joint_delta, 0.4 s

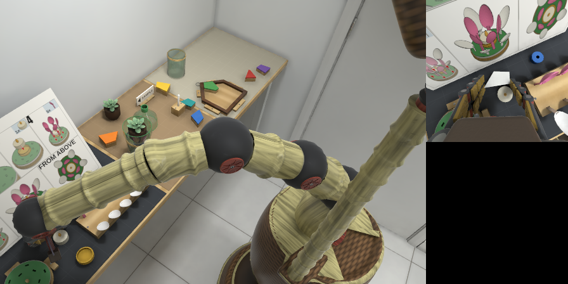R joints -62 49 2 67 -27 55 83, 493 660 33, 40 -4 -92, -11 -99 0, 63. Torso joints 63. Camera -65 672 950, 44 -49 -76, -66 -75 10

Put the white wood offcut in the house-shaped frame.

R500496498500502504496492
